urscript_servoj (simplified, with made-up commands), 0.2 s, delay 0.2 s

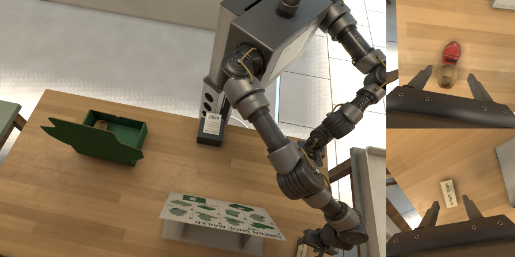R joints 83 20 -122 45 -61 14 9, 655 -359 68, 3 -8 -100, -93 -38 0, 56. L joints 84 -11 -110 88 -61 -12 -55, 431 -111 98, 9 -19 -98, -89 -45 0, 84. Torso joints 801. Base. Camera 340 -760 1144, -30 36 -88, 70 71 5
right: servoj([1.4564, 0.3561, -2.1292, 0.7812, -1.0661, 0.2412, 0.1542])
right: rq_move(126)
left: servoj([1.4616, -0.1893, -1.9191, 1.5380, -1.0653, -0.2176, -0.9684])
left: rq_move(60)
set_torso([0.801])
set_base([0.000, 0.000, 0.0000])

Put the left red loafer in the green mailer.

left: servoj([1.3659, -0.2042, -1.9928, 1.4295, -0.9794, -0.2485, -1.0842])
